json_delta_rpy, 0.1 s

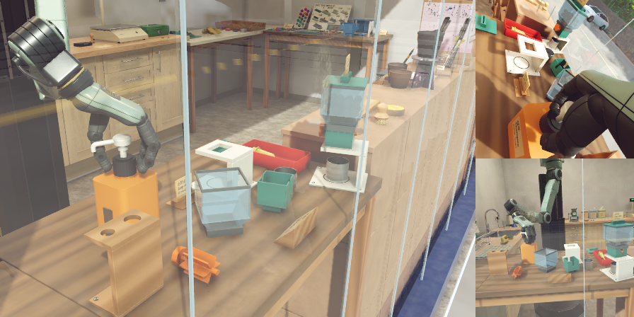R 483 -297 150, 0 0 -100, 79 61 0, 45, tips 19 23 149, 27 87 150, 6 88 150, -16 88 146. Camera 1003 -984 490, -35 86 -37, 92 38 1

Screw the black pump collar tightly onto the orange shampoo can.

{"arm": {"grip": 0.32, "thumb": {"thumb_x": 0.1, "thumb_y": 1.7, "thumb_z": 0.0}, "index": {"index_x": 0.0, "index_y": -2.8, "index_z": 0.0}, "middle": {"middle_x": -0.2, "middle_y": -2.5, "middle_z": 0.0}, "ring": {"ring_x": 0.0, "ring_y": -2.0, "ring_z": 0.0}}}
